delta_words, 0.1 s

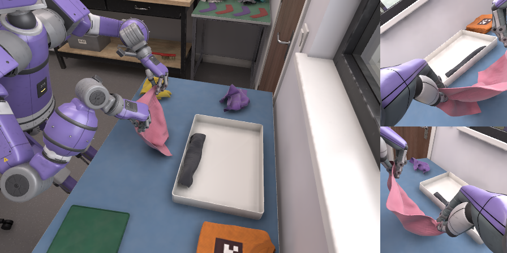R -157 570 603, -6 97 25, 98 0 20, 0, tips 14 40 124, 21 51 125, 5 50 125, -12 47 122. L -116 570 795, -3 100 -7, -92 0 40, 0, tips 12 -47 123, 22 -51 126, 1 -51 125, -12 -47 122. Base. Camera 762, 2 69 72, 100 -3 0

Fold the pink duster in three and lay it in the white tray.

R right 1 up 2 near 1 tipright 1t507537479i497478488m500490495r500500500 L right 1 up 2 near 1 open 1t508464479i496524488m503511494r500499500
